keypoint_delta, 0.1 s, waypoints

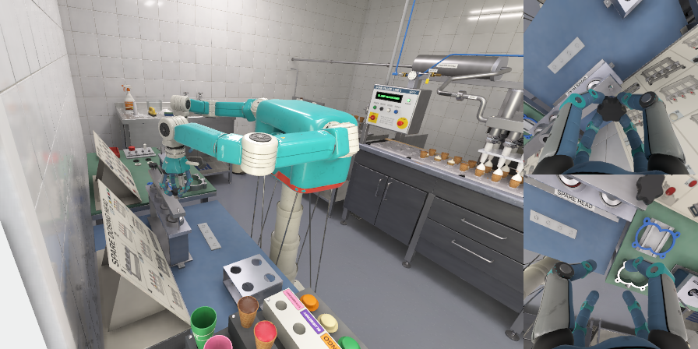R -342 407 1175, 0 100 -1, -15 1 99, 56, tips 0 -35 123, 35 0 123, 0 34 123, -34 0 123. L -248 415 779, 0 100 0, 60 0 -80, 29, tips 0 21 123, 20 0 123, 0 -21 123, -23 0 123. Base. Camera 736, 3 39 92, 100 -8 0

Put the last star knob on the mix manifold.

R500500500501500495500500504t500500500i500500500m500500500r499500500 L496513501493500514506500487t500487494i480500491m500520490r520500491 B500500499
